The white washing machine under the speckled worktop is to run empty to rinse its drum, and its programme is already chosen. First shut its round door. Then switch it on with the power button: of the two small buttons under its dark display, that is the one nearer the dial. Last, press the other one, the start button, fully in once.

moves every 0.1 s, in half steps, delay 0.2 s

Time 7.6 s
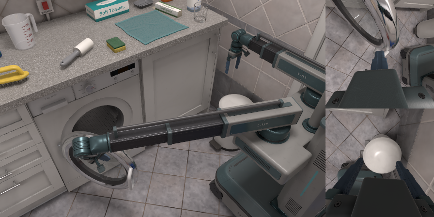C544 R605762606500600500580500559080e620699587 L434755431520588543576459550000e447699409

R502556499e502546499 L503548501e498546501
R502550499e500546500 L500544500e497546499
R502544499e500546500 L500538500e495546493
R502532499e500534500 L502528499e498534496
R501520502e500522500 L503516501e499522498
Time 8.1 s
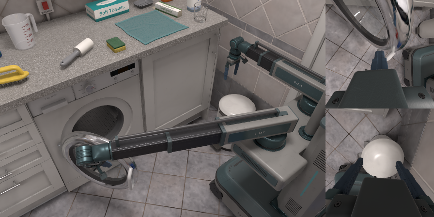C544 R605773606500600500580500559080e620711587 L434765431520588543576458549000e446711409

R501508502e500510500 L502506499e500510500
R502502499 L502500499
hold
hold
hold
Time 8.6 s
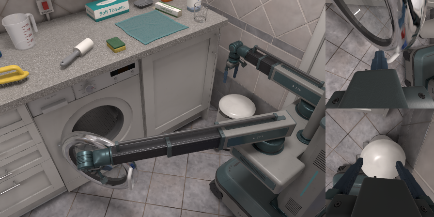C544 R605777606500600500580500559080e620714587 L434769431520587544576458549000e446714408

L509496511501500502500
L521496523502500504500
L534496538502500505500
L543496549503500507500
L547496567502498510500
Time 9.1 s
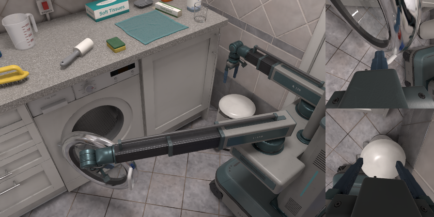C544 R605777606500600500580500559080e620714587 L439769437518587545577459549000e451714412

L546496585503496512500
L540496596504498514500
L534496597503496516500
L526496600503496516500
L521494602502496514500
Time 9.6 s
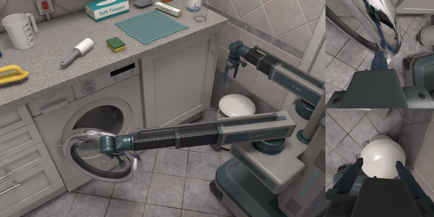C544 R605777606500600500580500559080e620714587 L448769457507588548580466550000e469714430

L514496603502496514500
L509496601500496515500
L503496601500496515500
L497496604498496516500
L490496602497496514500
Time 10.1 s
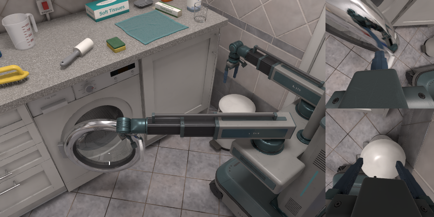C544 R605777606500600500580500559080e620714587 L452769486493588548582478553000e481714452

L487496600497496514500
L480496594497496514500
L479496586497498512500
L478496575496498511500
L479496566496498511500
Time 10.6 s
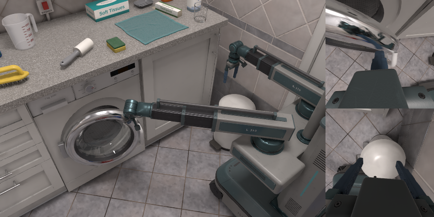C544 R605777606500600500580500559080e620714587 L448769509482588545582489555000e484714475

L480494555498498510500
L481496546497498508500
L484496538496498506500
L486496532498498505500
L487494525500498504500
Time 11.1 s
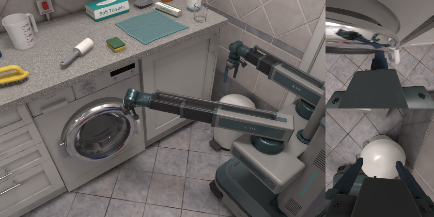C544 R605777606500600500580500559080e620714587 L442769523475588541582497557000e482714490

L487496525499498503500
L485496526499500503500
L483496527
L481496530501500502500
L479496531
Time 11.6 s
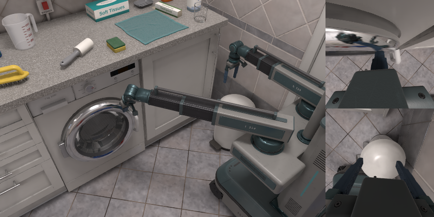C544 R605777606500600500580500559080e620714587 L440769528473588539581500558000e481714495

L482496528
hold
hold
L488496518
L489496516503500503500
L497492503506500504500
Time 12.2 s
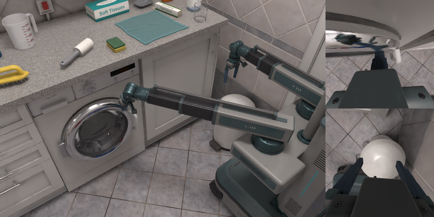C544 R605777606500600500580500559080e620714587 L439769530472588538581500558000e479714497

L507488490510500507500
L518474477516500511500
R502496499 L526462469522500516500
L521452473526500519500
L513448485529500520500
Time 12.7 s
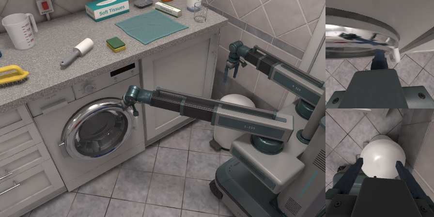C544 R605777607500600500580500559080e620714587 L442766526466581547581500558000e487714489

L506444493529500520500
L504440498529500520500
L503438501529500520500
L503434501529500520500
L502432504529500520500
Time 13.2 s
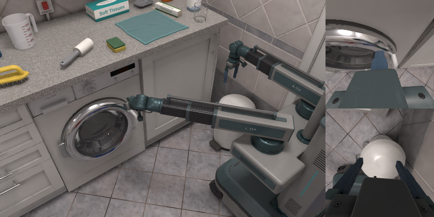C544 R605777607500600500580500559080e620714587 L443752524454560565581499558000e497714477

L498430505527500521500
L494426511527500523500
L490424517529500520500
L481422530529500520500
L472426541527500521500
